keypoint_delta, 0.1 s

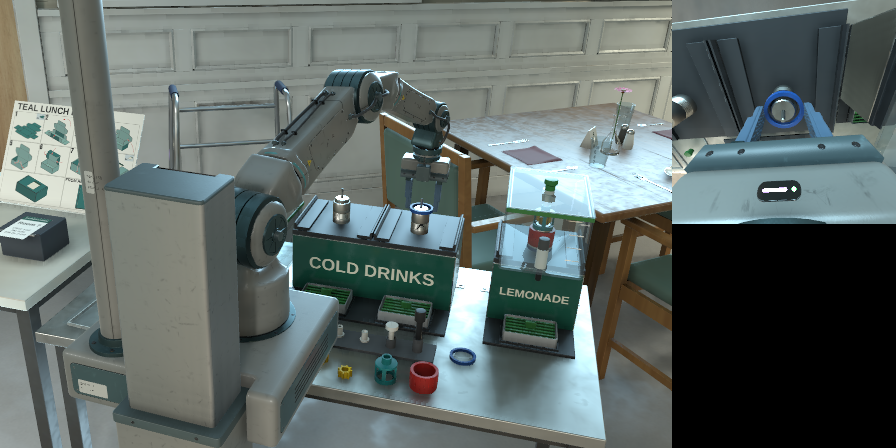R 230 677 1594, -1 100 0, 97 1 -26, 56. Base. Camera 1620, 1 42 91, 100 -3 0

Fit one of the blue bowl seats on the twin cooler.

R500516500510500498490500503 B500500500
